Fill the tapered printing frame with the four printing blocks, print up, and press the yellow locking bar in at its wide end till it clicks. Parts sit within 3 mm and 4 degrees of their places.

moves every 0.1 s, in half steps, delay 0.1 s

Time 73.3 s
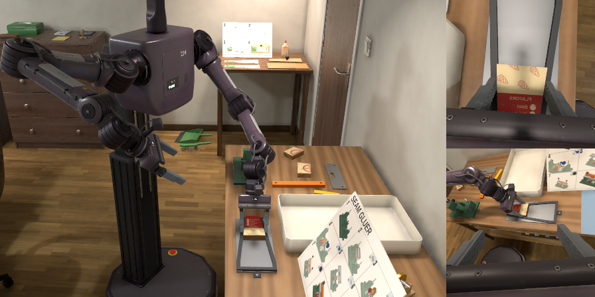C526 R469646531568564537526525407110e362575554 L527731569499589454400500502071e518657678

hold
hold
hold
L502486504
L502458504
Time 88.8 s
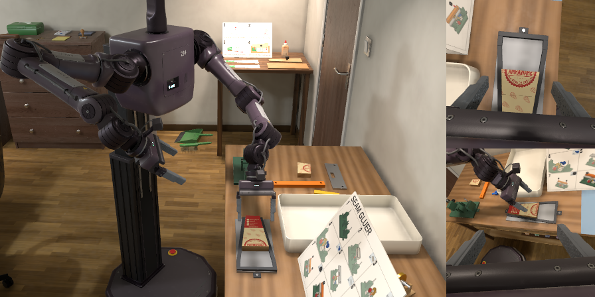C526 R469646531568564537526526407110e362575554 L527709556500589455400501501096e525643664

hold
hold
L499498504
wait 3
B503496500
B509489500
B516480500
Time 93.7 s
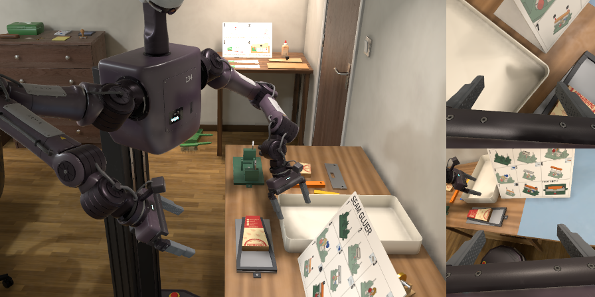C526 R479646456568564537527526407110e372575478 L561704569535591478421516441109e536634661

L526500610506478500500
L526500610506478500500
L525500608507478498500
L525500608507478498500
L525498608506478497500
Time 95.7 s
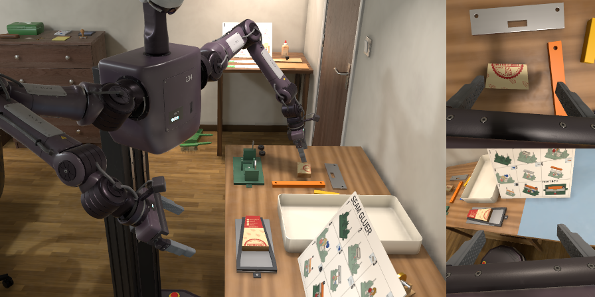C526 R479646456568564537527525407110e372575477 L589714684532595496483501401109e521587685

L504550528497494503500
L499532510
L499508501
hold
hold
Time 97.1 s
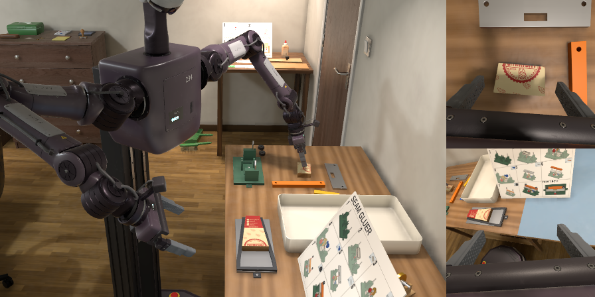C526 R479646456568564537527525407110e372575477 L590721687530595496486500401109e523594685

L506534497
L506544497
L506542500
L501534499
L499522499
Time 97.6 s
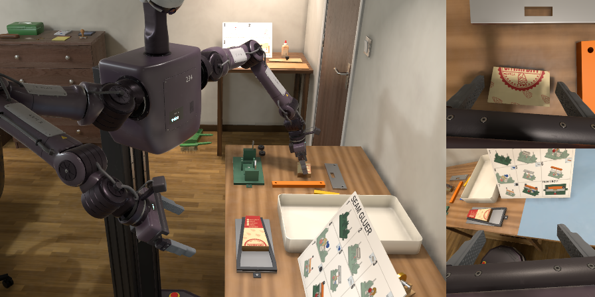C526 R479646457567564537527525407110e372575477 L592732686530595495486500401109e525605683

L497510500
hold
hold
L497498500500500500473
hold
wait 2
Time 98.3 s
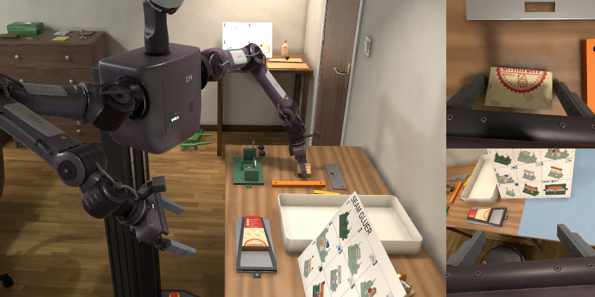C526 R479646456568564537527525407110e372575477 L592734686530595496486500401109e525607683

hold
hold
hold
hold
L500468500
L500436497500500497500
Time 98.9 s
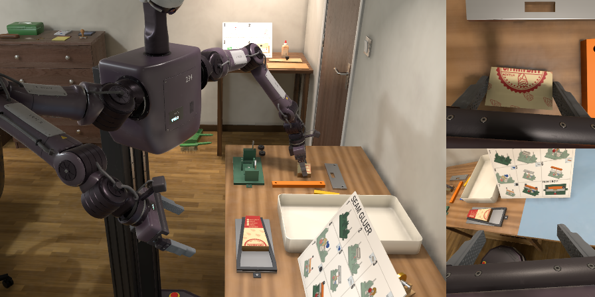C526 R479646457567564537527525407110e372575477 L592731686530595496486500401096e524604683

L502412486498496496500
L503406465498492496500
L511418439497486494500
L517442415497480492500
L522464403495476490500
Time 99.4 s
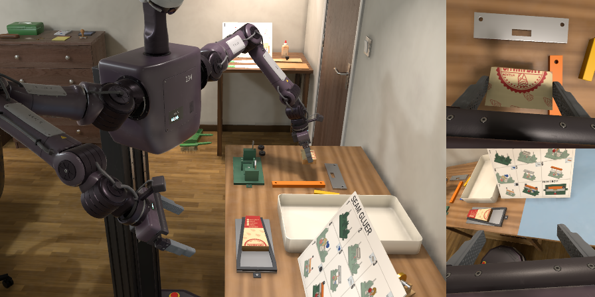C526 R479646456568564537527525407110e372575477 L594711676535594497494499400096e522589685

L524478399495474490500
L522484395494474489500
L521484393493474488500
L514486395491474489500
L506488394490474490500
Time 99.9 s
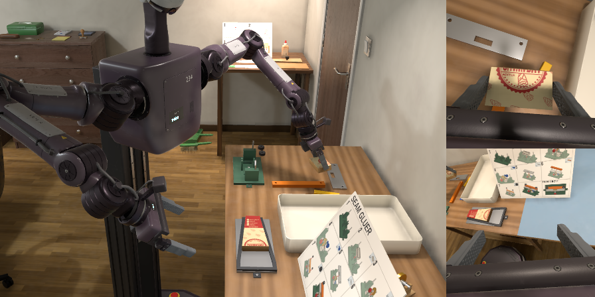C526 R479646456567564537527525407110e372575478 L600705644545589502521492403096e524597684

L495490391484474493500
L484492392480474498500
L474496393477474501500
L464498395475474501500e520546475
L458498395472474504500e520544472
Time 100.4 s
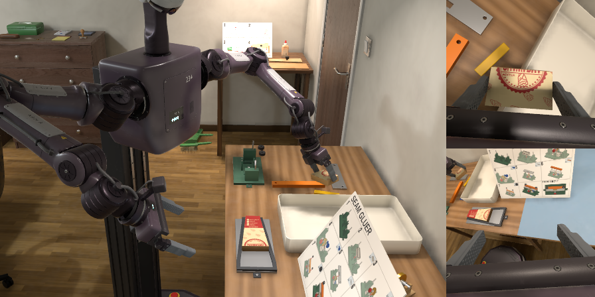C526 R479646456567564537527525407110e372575478 L595704614547588497545474415096e530612678

L456498395472474507500e520548470
L454500397472474507500
L456498395472474507500
L457498397472474509500
L456498398473474511500
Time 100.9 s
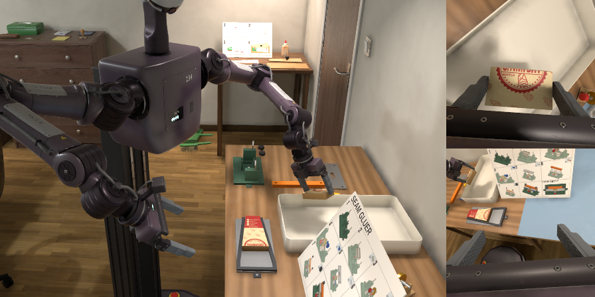C526 R479646456568564537527525407110e372575478 L585704588544589486564458436096e534623671

L447502401479474513500
L440504409486472515500
L429508417495470517500e521566399
L421508426502472521500e536538380
L435506447508480518500e559480393
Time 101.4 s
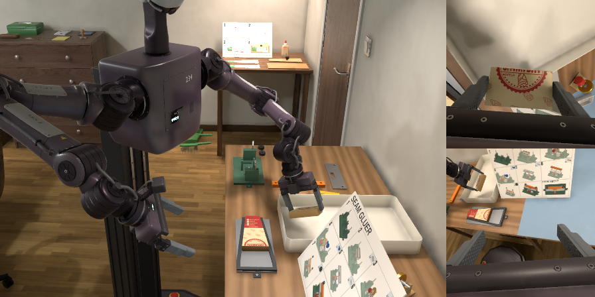C526 R479646456568564537527525407110e372575478 L568706562535593485584462461096e538641651

L452504469512486514500e571434413
L460506484512486511500e561422420
L460506487512486511500e544432424
L450506480513484515500e532434404
L427508464520476519500e521430366
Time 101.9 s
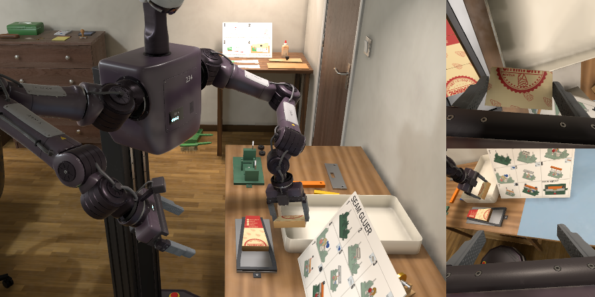C526 R479646456568564537527525407110e372575478 L553708552522597501594479473096e554624621

L411512452526470519500e498438339
L406516451529470519500e472454342
L412526456527472518500e453478363
L430548467520478513500e445496389
L453564477512486508500e446510414
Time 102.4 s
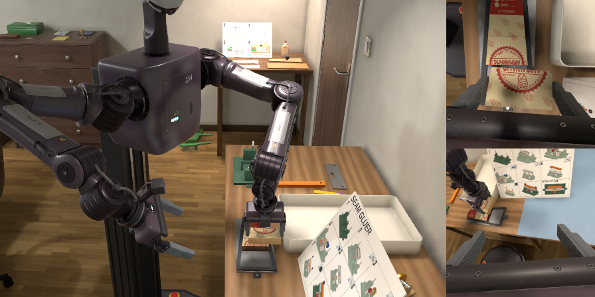C526 R479647456568564537527526407110e372575478 L530716540503596529600498496096e546614582

L478562491506494503500e457514443
L493546499501498501500e474512470
L497522500e488508489
Le494502495
hold
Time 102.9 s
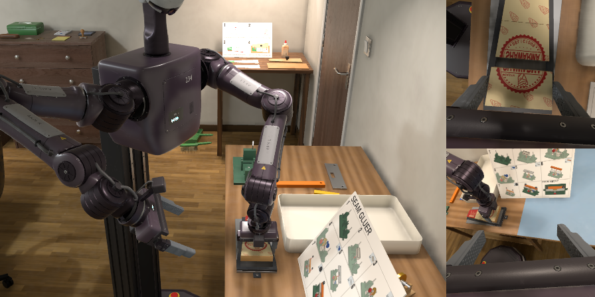C526 R479646456568564537527525407110e372575478 L527726538501595532600500499096e540616574

hold
hold
hold
L500498506
hold
hold
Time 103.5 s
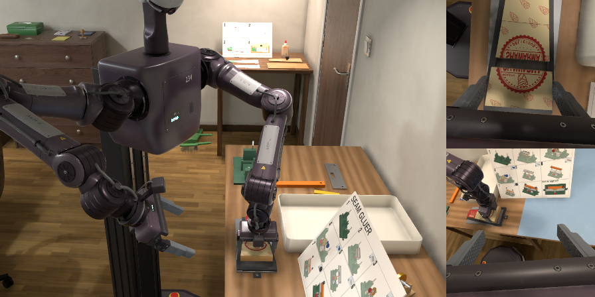C526 R479646456568564537527526407110e372575478 L527726538501595532600500499096e540616574

hold
L499506501489500500500
L499514501480500501500
L500514506483498501500
L500510506489498500500
L499508504494500500500
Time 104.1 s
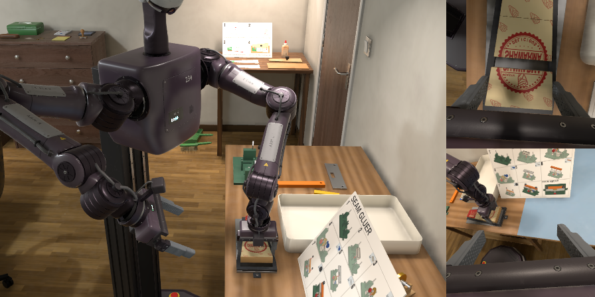C526 R479646456568564537527525407110e372575478 L527729539500598521600500499096e545617581

L499508504
L499506504507500501500
L499502507514500500500
L500500511516500498500
L499500516514500500500
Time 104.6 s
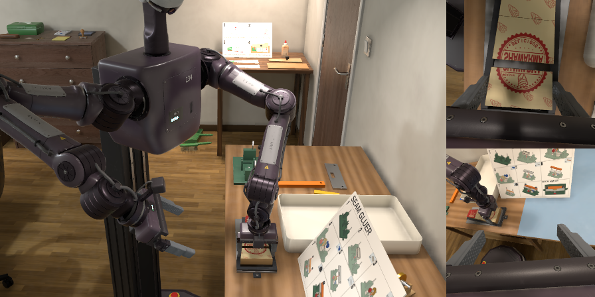C526 R479646456568564537527526407110e372575478 L527731540500596526600500499096e542619577

L498500517
L499500516
L499502510
L499502504
hold
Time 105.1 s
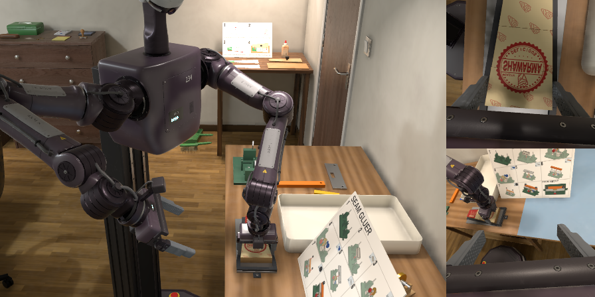C526 R479646456568564537527525407110e372575478 L527731542500595531600500499096e541619577

hold
hold
L500498503
hold
hold
hold
L500500503500500500513
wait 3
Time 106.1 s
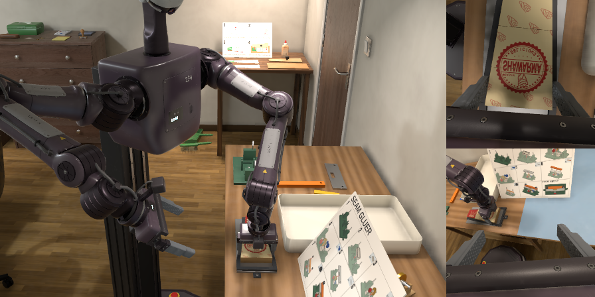C526 R479646456568564537527525407110e372575478 L527731542500595531600500499099e541620577

L497498503
hold
L499496501
L500476503
L502450504
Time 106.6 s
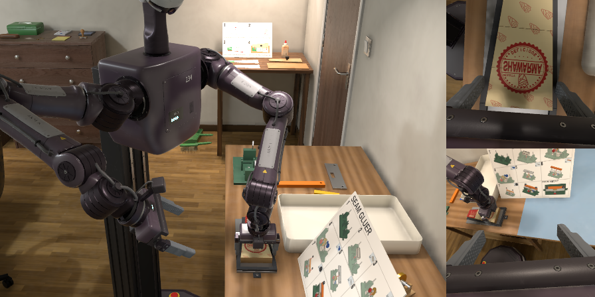C526 R479646456568564537527526407110e372575478 L527731542500595531600500499109e541619577

L511428505494502497500e526438513
L522416509487502493500e535418524
L547426520477504487500
L572444529467508480500
L585462533460510476500
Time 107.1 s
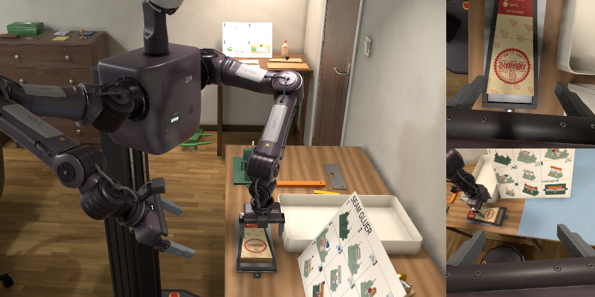C526 R479646456568564537527526407110e372575478 L535712545509598517600492497109e553600592

L589476534455510475500
L589482537458508474500
L588482541464508474500e508512653
L585484552475508477500e490534657
L581490568487506482500e476528639
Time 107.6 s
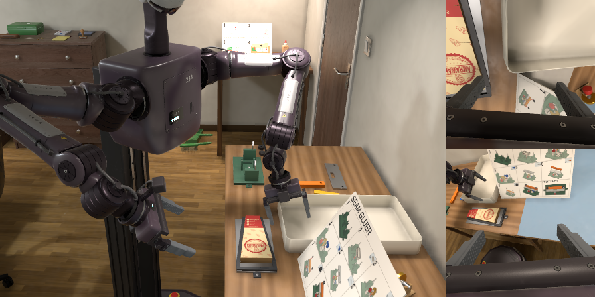C526 R479646456568564537527526407110e372575478 L560705555532593480594467496109e558599632

L577494575500504486500e475516606
L572498581508504488500e471512580
L568500583511504491500
L566500584511502491500
L566498584514502491500
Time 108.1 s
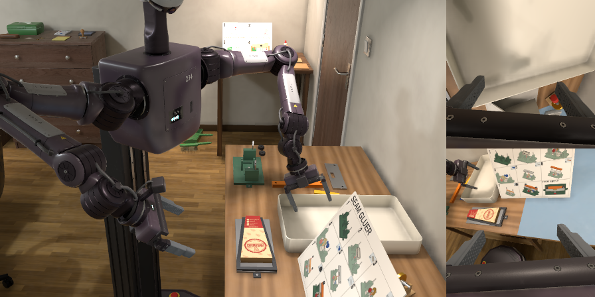C526 R479646456568564537527526407110e372575478 L579704574540589480590457491109e552601652

L562500586517502494500e477506536
L558504590520502499500e484502526
L551508597524500506500
L541508599532498513500
L529514604537498521500
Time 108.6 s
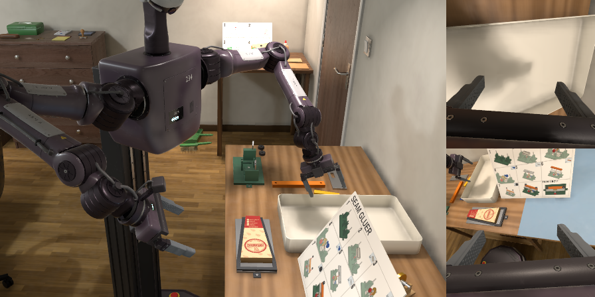C526 R479646456568564537527525407110e372575478 L596705598542590495589458482109e546600662

L523516607542498526500
L519518608543496530500e532502442
L516526600540496527500e532516434
L514538587536496523500e528534433
L506552561525496518500e522542436
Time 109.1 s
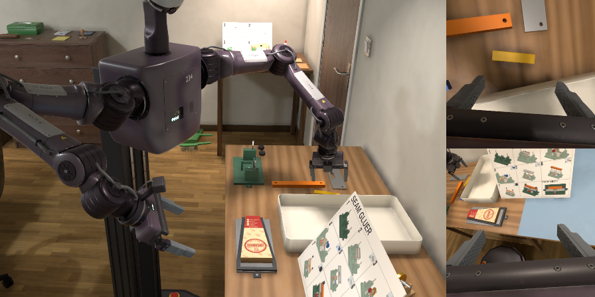C526 R479646456568564537527525407110e372575478 L604712629517592534596492473109e553604648

L501556528512498508500e514542450
L499536510506500503500
L497512503
hold
hold
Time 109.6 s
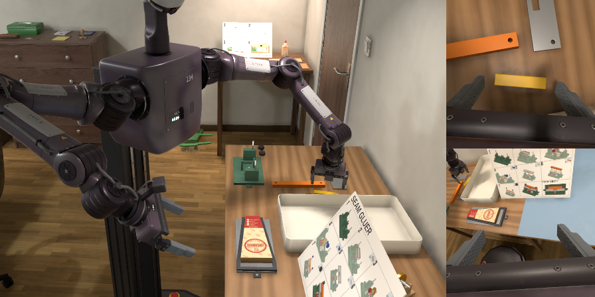C526 R479646456568564537527525407110e372575478 L604722635511590543597501474109e555609641

L502514507499500499500
L505532510
L503540511e495536490
L502538507
L499532504
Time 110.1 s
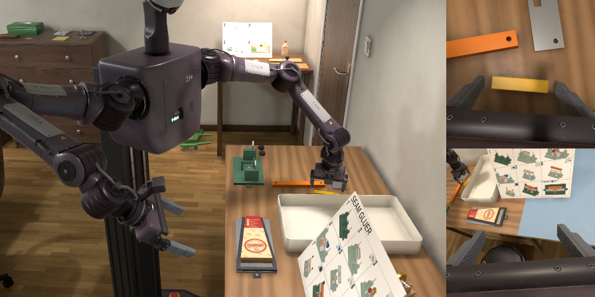C526 R479646456568564537527525407110e372575478 L605729637511590542597500474109e554616640

L499522501
L499510501
hold
hold
L499498501499500499479
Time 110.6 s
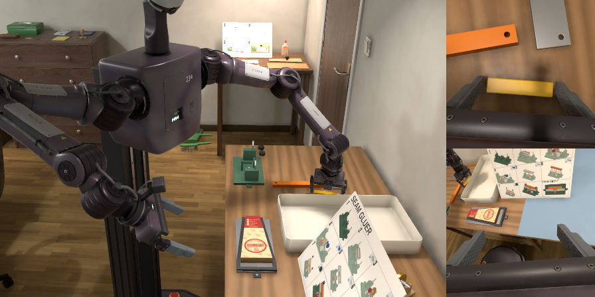C526 R479646456568564537527525407110e372575478 L605733637511590542597500474109e554618638

hold
hold
hold
hold
hold
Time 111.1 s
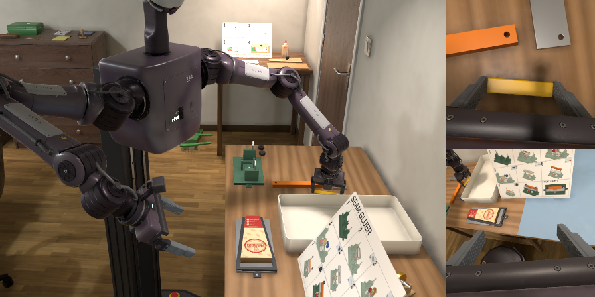C526 R479646456568564537527525407110e372575478 L605733637512590542597499474099e554617639

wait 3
L497500500
hold
hold
L496470499501502501500
L493440499
L490418496497506500500
L480412489494514500500
L460426476489528500500
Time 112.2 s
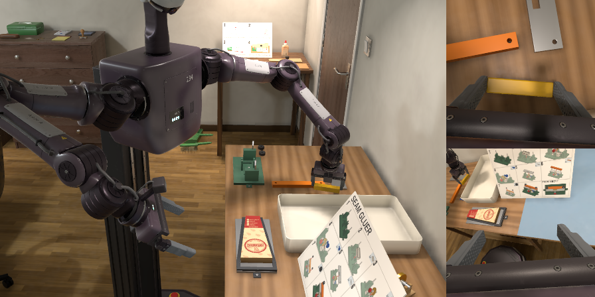C526 R479646456567564537527526407110e372575478 L604719636513591540595499470099e553607650

L442450462484542499500
L435472455483550495500
L435484453484552493500
L433486451486552492500
L433486451488552489500
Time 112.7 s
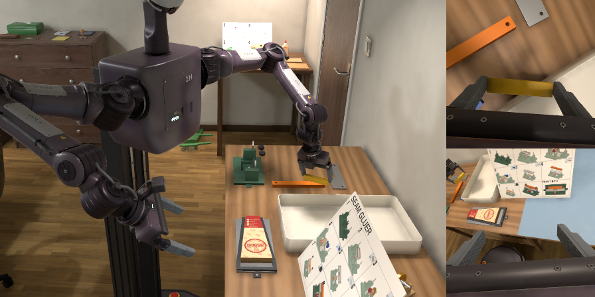C526 R479646456568564537527525407110e372575478 L588709624530594518574490433099e540602670

L435488450490552488500
L435488447494552489500
L437492441501552493500
L440496435506554497500
L444500431509554503500
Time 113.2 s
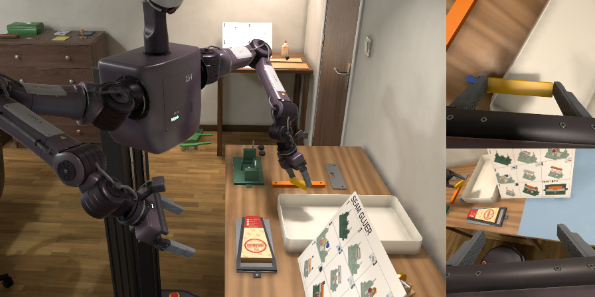C526 R479646456568564537527525407110e372575477 L570706609541591496531482407099e533602677

L445500430510552504500
L445500430510552501500
L444498431510554501500
L445498432508554500500e545500446
L447498431507554498500e545500438
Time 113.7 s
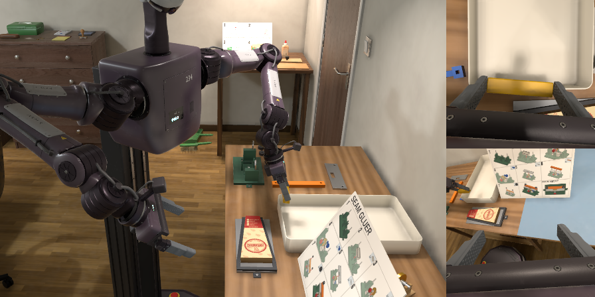C526 R479646456567564537527526407110e372575477 L556706591535593486486491401099e541604668

L447500431508554497500e543508434
L445500430508554497500e542510429
L450500428506552497500e536508427
L454502427503552497500e529508428
L459506421500554500500e523506431
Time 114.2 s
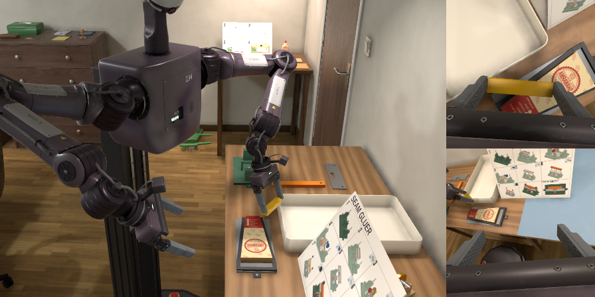C526 R479646456568564537527526407110e372575478 L540706569527593475434499425099e554606645

L466510416499554501500e517506429
L470512415497554500500
L472512413494554500500
L473512412493554499500
L473516415491554497500
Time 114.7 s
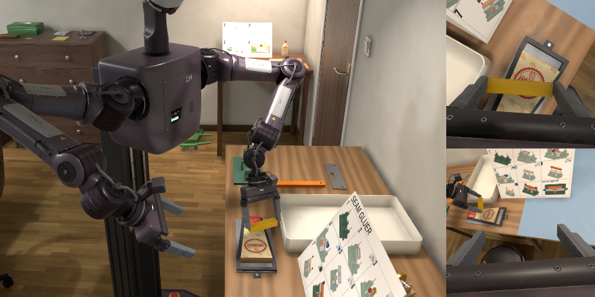C526 R479646456568564537527525407110e372575478 L531710545511592463405499468099e558609626

L476532426491546497500
L480550443491536497500e495524444
L488556469493520499500e493528461
L498548490496508499500e492528479
L500528503e496518493
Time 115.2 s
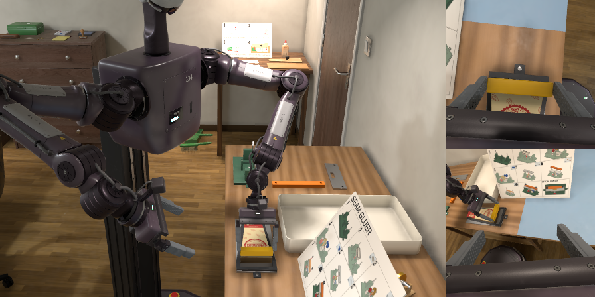C526 R479647456568564537527526407110e372575478 L526721528499590456400500501099e557615614

Le497508497
hold
hold
hold
hold
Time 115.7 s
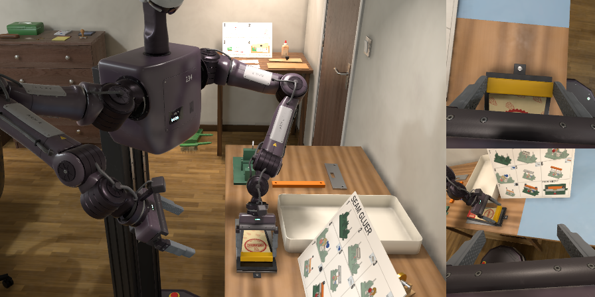C526 R479646456568564537527525407110e372575478 L526724528499590456400500502099e557616614

hold
hold
L502498504
hold
hold
hold
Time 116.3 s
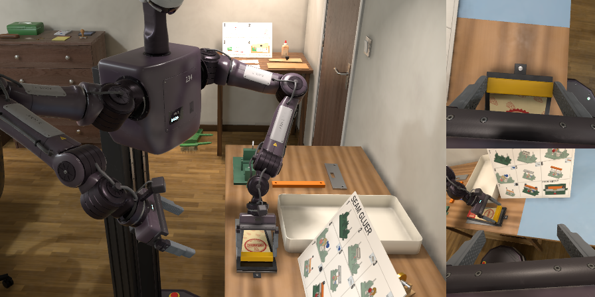C526 R479646456568564537527526407110e372575478 L527724529499590456400500502099e557616614

L497504503500498506500
L497510503502498510500
L499514504500500511500
L500514503499500510500
L500508506500500506500
L500504508
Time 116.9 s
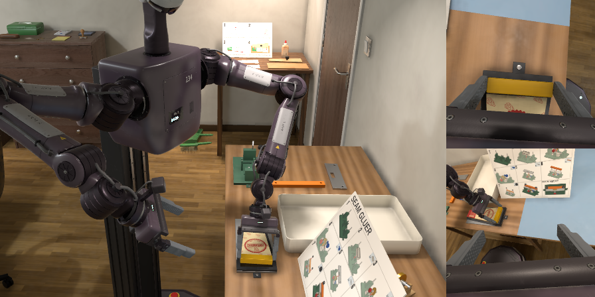C526 R479646456568564537527525407110e372575478 L526727529492590456400492501099e556618615

L500504508
L500508506
L503508503500500497500
L506504503501500496500
L503504503500500494500
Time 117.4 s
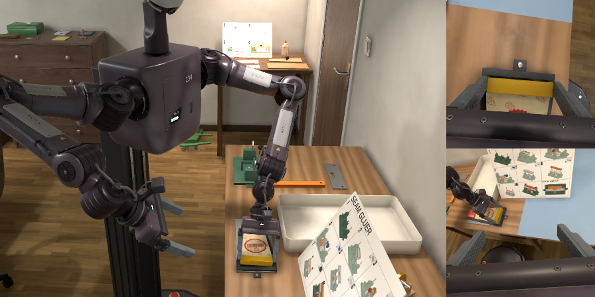C526 R479646456568564537527526407110e372575478 L527729530492590456400492501099e556619615

L501504501500500492500
L499506501501500490500
L497506500500500492500
L497506500
L499508504
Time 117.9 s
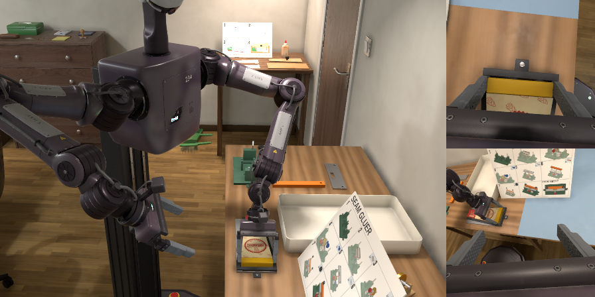C526 R479646456568564537527526407110e372575478 L527730529499590457400500501099e555620613

hold
hold
hold
L499510501
L499516501
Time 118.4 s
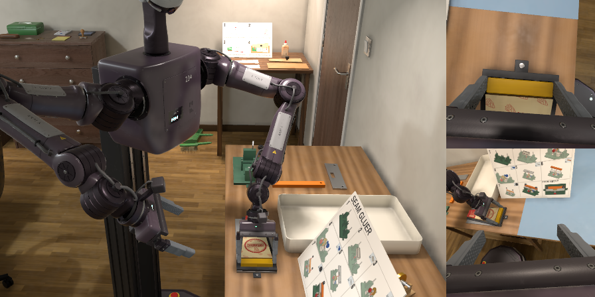C526 R479646456568564537527525407110e372575478 L527730529499590456400500501099e555620612

L499520504
L500524503
hold
L499524504
hold
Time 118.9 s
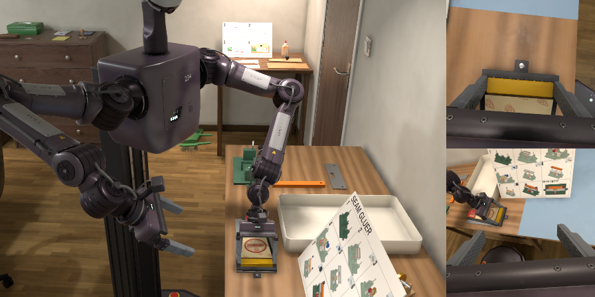C526 R479646456568564537527525407110e372575477 L527731529499589455400500501099e555621613

hold
L499514504
L499506504
L499500504
L499496504
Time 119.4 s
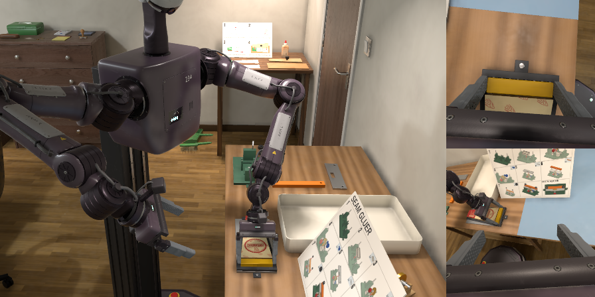C526 R479647456568564537527526407110e372575477 L527731529499590456400500501099e555621613

hold
L499494501
hold
hold
hold
L500498503500500500500
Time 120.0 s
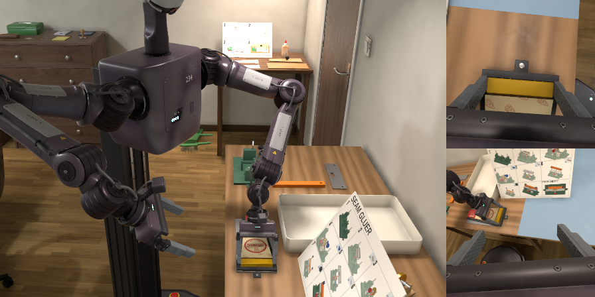C526 R479646456568564537527526407110e372575478 L527731529499590456400500501099e555620613

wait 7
L500498503500500500511
hold
hold
hold
hold
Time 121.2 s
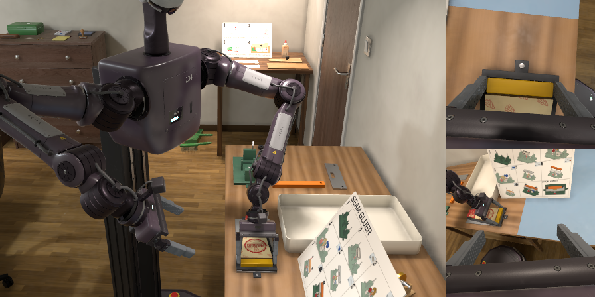C526 R479646456568564537527525407110e372575478 L527731529499590456400500501110e555620613

L497500503
L497494503
L497470506
L497442509501500499500
L491426519503500497500
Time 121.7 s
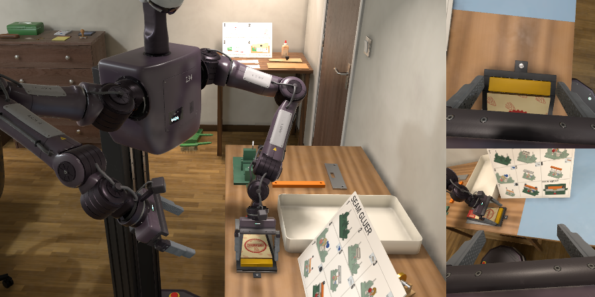C526 R479646456568564537527526407110e372575478 L527724530500590457400500501110e557617615

L485420530503498494500
L482422543504498493500
L476426555505498491500
L472434559505498491500e505456521
L474442557505498491500e500462514
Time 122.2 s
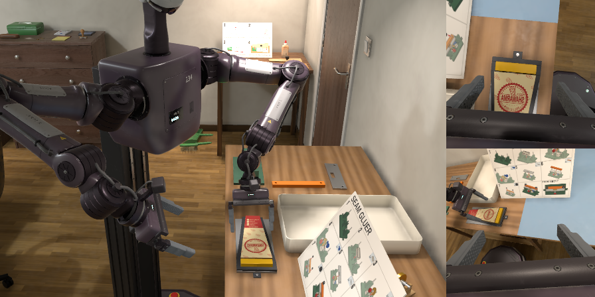C526 R479646456568564537527525407110e372575478 L521703542507591460400507499110e559604623

L479452552505498491500
L484464540504498493500
L492482523
hold
L497500503
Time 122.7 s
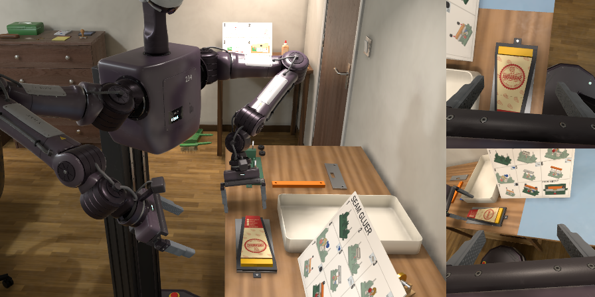C526 R479646456568564537527525407110e372575478 L518695550512592463401512498110e559600626

hold
hold
hold
hold
L500500503
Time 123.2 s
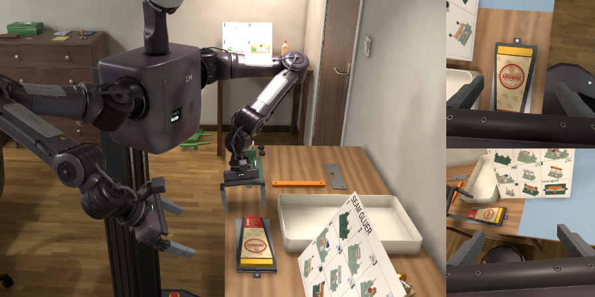C526 R479646456568564537527526407110e372575478 L518695550512592463401512498110e559600625

hold
hold
hold
hold
